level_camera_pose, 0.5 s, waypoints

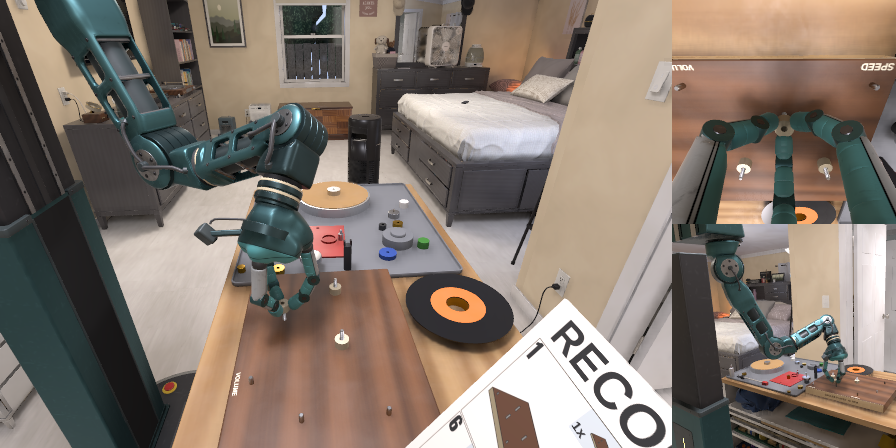R -82 346 407, 0 100 0, 43 0 90, 14, tips 0 -15 152, 14 8 152, -13 7 152. Base. Camera 423, 0 47 88, 100 1 0
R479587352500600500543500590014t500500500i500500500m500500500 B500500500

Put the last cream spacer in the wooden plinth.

R479590352500600500543500590000t500509495i489490493m511491493
